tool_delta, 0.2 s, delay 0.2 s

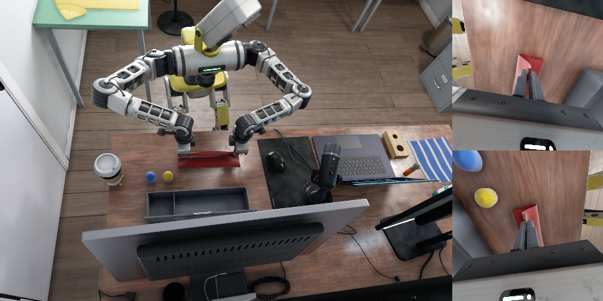R -34 1139 623, 0 100 1, -10 -1 100, 2. L 188 1141 645, -1 100 1, 10 1 -99, 7. Base. Camera 1216, 11 86 49, 99 -12 0

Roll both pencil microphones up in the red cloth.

R501452531501500500498 L500548529499500500497 B500500500
